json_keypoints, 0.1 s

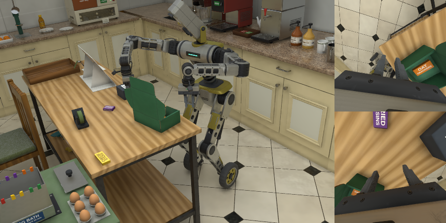R 478 -252 920, 1 1 -100, -72 -69 -2, 67. L 468 258 963, 1 0 -100, 54 -84 0, 26. Base. Camera 1684 1322 1781, -62 -63 -46, -68 73 -8
{"right": {"points": [476.7, -253.7, 1039.7, 509.3, -222.1, 920.4, 446.7, -282.3, 919.0]}, "left": {"points": [467.1, 258.0, 1083.0, 480.2, 239.2, 963.0, 455.3, 277.7, 963.0]}, "base": [0.0, 0.0, 0.000]}

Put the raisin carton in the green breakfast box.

{"right": {"points": [511.2, -293.9, 1031.7, 546.8, -267.1, 912.1, 477.7, -319.9, 911.3]}, "left": {"points": [467.4, 258.2, 1082.7, 480.5, 239.5, 962.7, 455.6, 278.0, 962.8]}, "base": [0.0, 0.1, 0.000]}
